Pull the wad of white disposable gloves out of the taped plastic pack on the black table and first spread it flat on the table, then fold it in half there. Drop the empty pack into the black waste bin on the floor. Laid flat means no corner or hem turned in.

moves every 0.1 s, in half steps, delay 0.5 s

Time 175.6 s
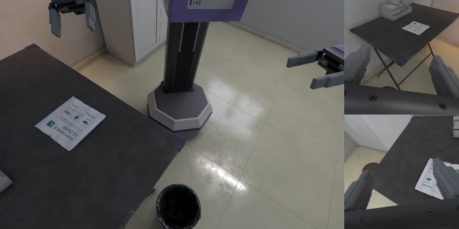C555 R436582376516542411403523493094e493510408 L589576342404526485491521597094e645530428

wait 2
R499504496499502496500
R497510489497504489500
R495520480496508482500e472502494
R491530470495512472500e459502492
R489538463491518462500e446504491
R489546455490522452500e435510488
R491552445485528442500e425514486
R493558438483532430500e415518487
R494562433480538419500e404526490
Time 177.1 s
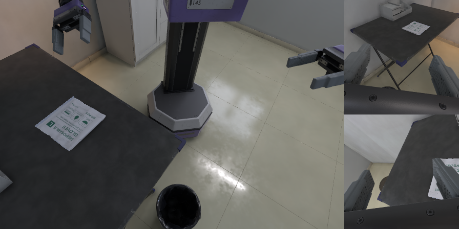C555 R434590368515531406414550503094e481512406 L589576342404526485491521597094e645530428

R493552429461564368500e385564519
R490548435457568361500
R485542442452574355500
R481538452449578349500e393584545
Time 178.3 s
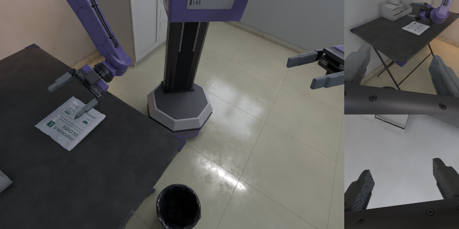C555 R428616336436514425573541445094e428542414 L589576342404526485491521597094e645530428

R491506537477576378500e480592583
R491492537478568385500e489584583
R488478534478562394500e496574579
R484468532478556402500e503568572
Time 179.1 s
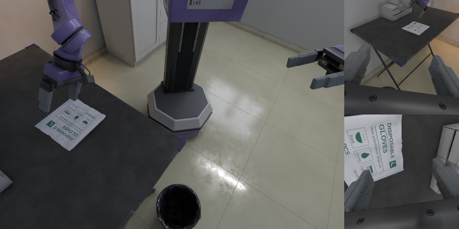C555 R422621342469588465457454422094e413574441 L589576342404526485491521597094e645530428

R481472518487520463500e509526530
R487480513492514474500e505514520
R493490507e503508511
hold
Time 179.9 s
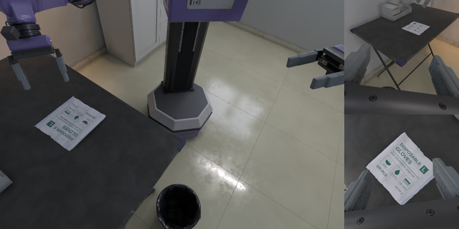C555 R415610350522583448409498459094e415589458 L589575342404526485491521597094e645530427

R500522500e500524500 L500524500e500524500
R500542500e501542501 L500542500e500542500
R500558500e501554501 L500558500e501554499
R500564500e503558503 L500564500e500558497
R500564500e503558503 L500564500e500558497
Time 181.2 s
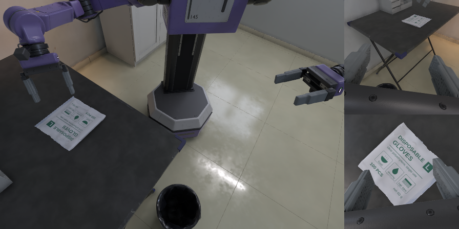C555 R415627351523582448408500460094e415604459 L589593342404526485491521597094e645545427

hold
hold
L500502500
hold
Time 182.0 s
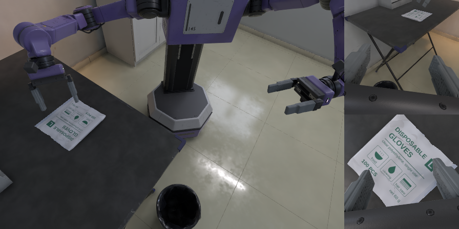C555 R415637351523582448408500460094e415617459 L589603342404526485491521597094e645557428

R507546493500500500460
R507558490500500500484
R507560493
R506556494
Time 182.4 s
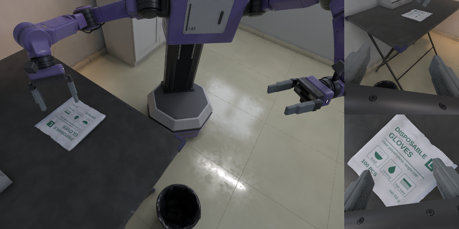C555 R415637351523582448408500460094e415617459 L589603341404526485491521597094e645558427

R503546497
R501538499
R500524500
hold
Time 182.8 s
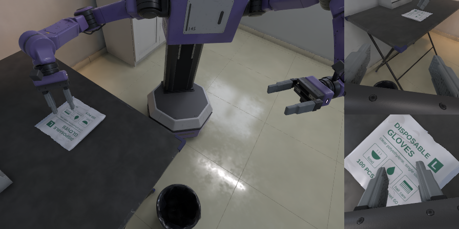C555 R416645350523582448408500460045e416618459 L589603341404526485491521597094e645558427

hold
hold
hold
Le513510504
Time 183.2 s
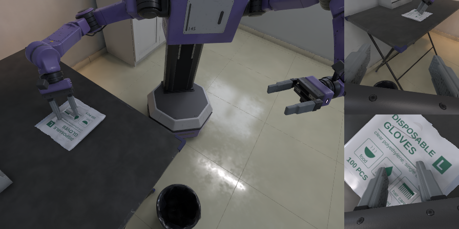C555 R416652349523582448408500460045e417621459 L589603341404526485491521597094e645558427

Le527522508
Le535532511
R503508500500502500500 L496502501500500500460e535534511
R513506502500504500500 L483508503501496499460e528524512
R530504502500506500500 L462514506503490497460e518506513
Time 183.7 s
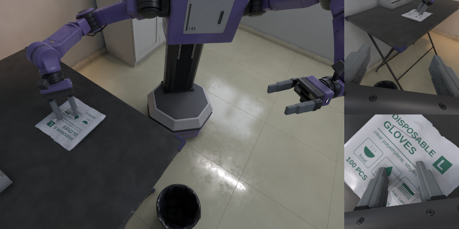C555 R416652349523582447408500460045e417621460 L589603342404526485491521597094e645558427

R554504501500508500500 L435524510506484497460e505486514
R572504500501512499500 L411532517509478497460
R583504500501514499500 L394540519510474496486
R588504502501516501500 L385546522511470495500
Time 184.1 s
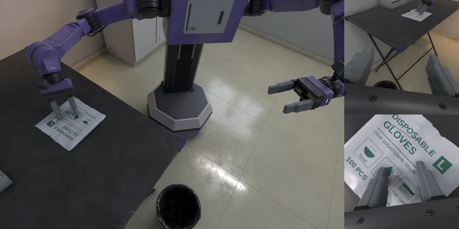C555 R417652349523582447408500460045e417621460 L589603342404525485490521597068e649562429

R589504503500514500500 L381548523511470495500
R589504503500514500500 L381548523511470495500
R589504503501514499500e500506489 L381546523511470495500
R590504502500516500500 L381548523511470495500
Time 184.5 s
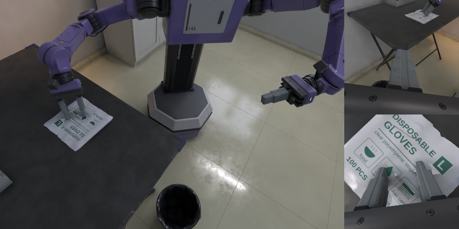C555 R425652349520582446406500465045e418622461 L578607344407527477482518597000e651561431

R590504502500516500500 L379550525511468495500
R588504502500514500500 L379550528513470493500
R576504501501512499500 L384548526513470493500e490674440
R559500501501510499500 L388544522511468495500e457650441
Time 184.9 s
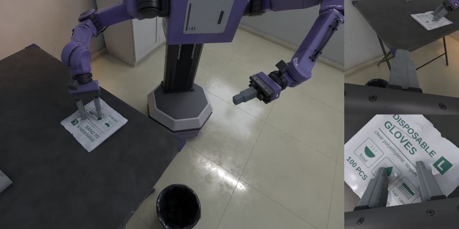C555 R439652349515582444404500473045e418623462 L558615347412532464466513593000e649559429

R535490502e496492482 L386542521511468497500e423616441
R515478505500498500500 L382542522510466499500
R498470513497486500500 L381542523511468497500
R488470522496476499500 L381544526511468497500
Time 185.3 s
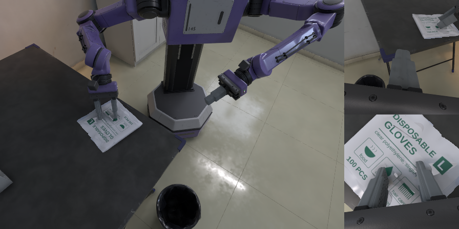C555 R454652350510581443402500482045e417623458 L537623352421538452451508587000e648573422

R482480531494466497500 L381544526510468496500
R480488534492462497500 L381546526510468496500
R481494535492460497500 L385546525510470496500
R481496535492460497500 L393542525510472496500e357524499
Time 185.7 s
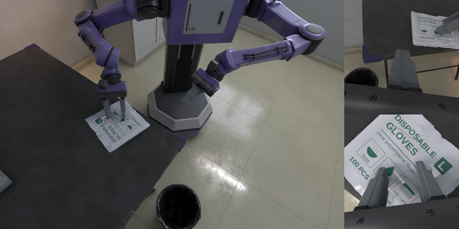C555 R460650350509582443401500484045e416621454 L519631355432544442437504577000e638594412

R482496534493464498500 L415534521509478497500
R485498528494470497500 L436526517507482499500
R491498520496480499500 L464514509504490499500
hold
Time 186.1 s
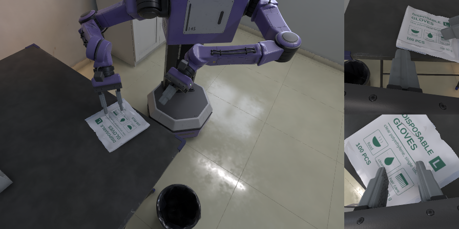C555 R457647355521579443406500466045e418624461 L499638360444550434424502565000e616599405

hold
hold
hold
R500502500500500500480
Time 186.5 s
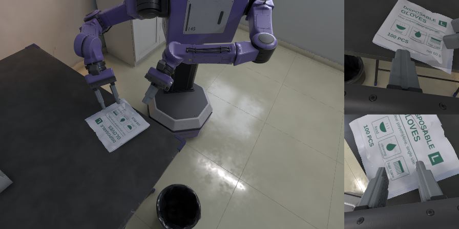C555 R454646360533577445414500448045e421627469 L485644363454554430416500555000e595603405

R500512500500498500500
R501526499500496500500
R501538499500494500500
R501540501
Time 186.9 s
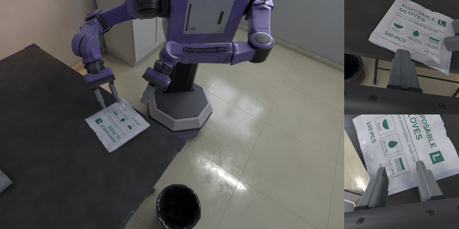C555 R454646361535576446416500446045e422628471 L484644363455555430416500554000e592603406

R501528501500496500500
L500500500
hold
hold
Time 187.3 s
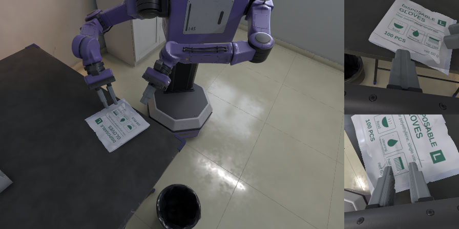C555 R454649361536576446417500445025e422628471 L484644363455555430416500554000e592603406

R500506500503500500496
hold
R500506500501500501496
hold
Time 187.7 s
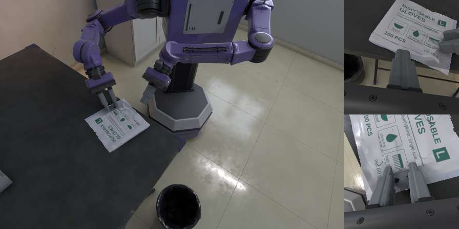C555 R454652361537576446418500443025e422629472 L484644363455555429416500554000e592603406

R499506499500500500496
hold
R499506499503502500496
hold
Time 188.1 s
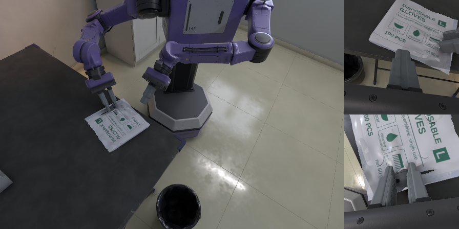C555 R454652361537576447418500443018e422628471 L484644363455555429416500554000e592603406

R500506500501500501497
R500506500500500500500
R500506500500500500497
hold
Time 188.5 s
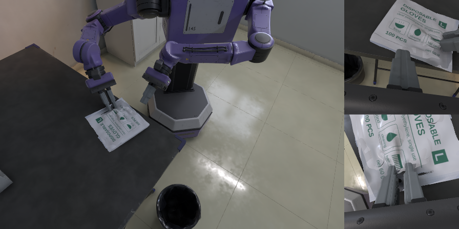C555 R454652361537576447418500442010e422628471 L484644363455555429416500554000e592603406

hold
hold
hold
R500506500503500500505
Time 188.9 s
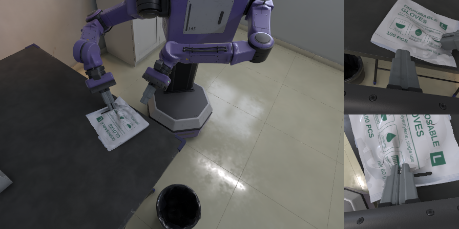C555 R454652361537576447418499443002e422628471 L484644363455555429416500554000e592603406

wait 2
R500504500
R504492496
R507478490
R513458485
R517444478501498501500
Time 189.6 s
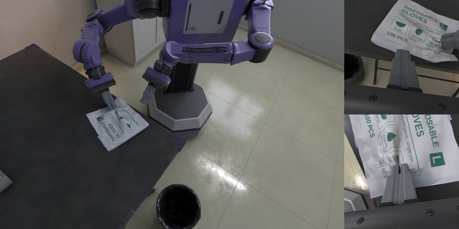C555 R454652361537576447418500443002e422628471 L484644363455555429416500554000e592603406

R525440471503496503500
R526440461504494504500
R529442455504492504500
R529444455504492504500
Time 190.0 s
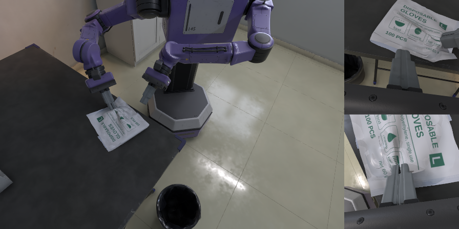C555 R455651361537577448418500443002e422628470 L484644363455555430416500554000e592603406

R526452461506492503500
R520460469506494503500
R513476482
R506488492
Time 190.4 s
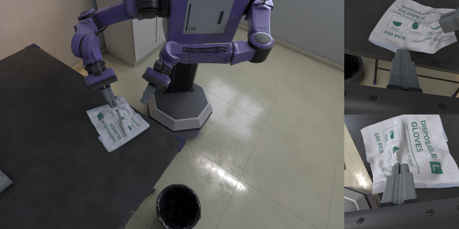C555 R459641355537578450419500441002e418623462 L484644363455555429416500554000e592603406

hold
hold
hold
L493506490500502500500
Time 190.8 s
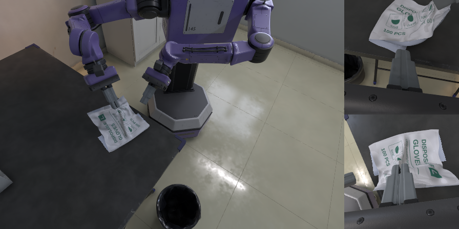C555 R463633349537581454422500438002e414613450 L484644363455555429416500554000e592603406

L485510479500506500500
L475518463501510499500
L471524456501510499500
L474530459501508499500
L478530466501506499500
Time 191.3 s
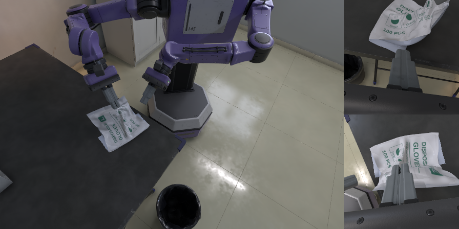C555 R463632348537581454422500437002e413611448 L484644363455555430416500554000e592603406

L485530476
L490528481
L495522489
hold
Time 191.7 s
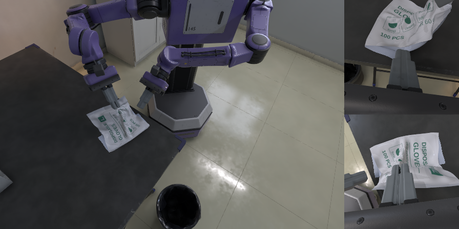C555 R463632348537581454422500437002e414611448 L481647358452555432418500557000e589605407

hold
hold
hold
R501500496
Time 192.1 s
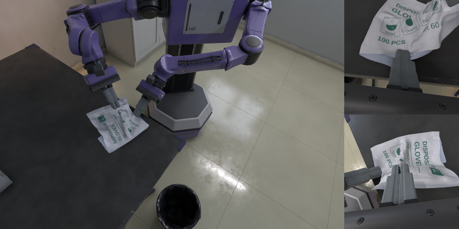C555 R463632348537581454422500437002e414611448 L477652353451556433420500560000e585608408

R512490486501496501500
R523478475503490503500
R539464460506484506500
R553456449507478507500
R565456443510474510500
